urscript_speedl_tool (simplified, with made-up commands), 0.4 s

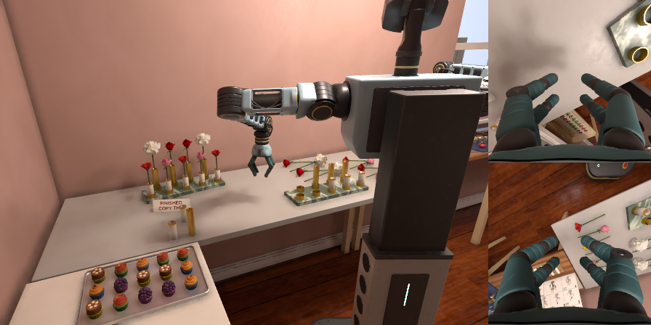R 866 306 1308, 0 100 0, -100 0 3, 32, tips 19 -24 131, 19 24 131, -19 24 131, -19 -24 131. L 63 492 1177, -2 100 -1, 96 1 -27, 33, tips 19 24 131, 19 -25 131, -19 -25 131, -19 25 131. Base. Camera 1442, -1 35 94, 100 3 0

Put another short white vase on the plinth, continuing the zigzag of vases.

right: speedl(in_tool([0.000, 0.000, 0.000, 0.00, 0.00, 0.00]), a=5)
right: rq_move(182)
right: set_thumb([0.000, 0.000, 0.000])
right: set_index([0.000, 0.000, 0.000])
right: set_middle([0.000, 0.000, 0.000])
right: set_ring([0.000, 0.000, 0.000])
left: speedl(in_tool([-0.137, -0.186, 0.023, 0.00, 0.01, -0.34]), a=5)
left: rq_move(181)
left: set_thumb([0.000, 0.000, 0.000])
left: set_index([0.000, 0.000, 0.000])
left: set_middle([0.000, 0.000, 0.000])
left: set_ring([0.000, 0.000, 0.000])
set_base([0.000, 0.000, 0.000])
